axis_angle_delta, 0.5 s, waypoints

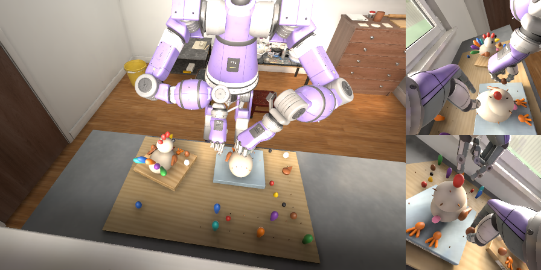R 360 -18 80, 0 0 -100, 100 0 0, 6, tips 15 32 124, 15 61 125, 7 44 63, -10 42 56. L 428 71 168, -12 0 -99, -50 86 6, 9, tips 15 -29 124, 15 -64 126, 7 -44 75, -10 -40 66. Base. Camera 911 -11 728, -69 -10 -72, -14 99 0

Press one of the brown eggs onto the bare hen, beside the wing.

right position: -0.4 0.1 -1.3; rotation: -0.46 0.78 0.42 0.3; gripper: 0.0; thumb: 0.1 1.8 -0.6; index: 0.3 -1.5 -0.5; middle: 0.0 0.0 0.0; ring: 0.0 -0.1 0.0
left position: 0.0 0.0 0.0; rotation: -0.36 -0.91 -0.21 0.5; gripper: 1.0; thumb: 0.0 0.0 0.0; index: 0.0 0.0 0.0; middle: 0.0 0.1 -0.1; ring: 0.0 0.0 -0.1
base: 0.0 0.0 0.0
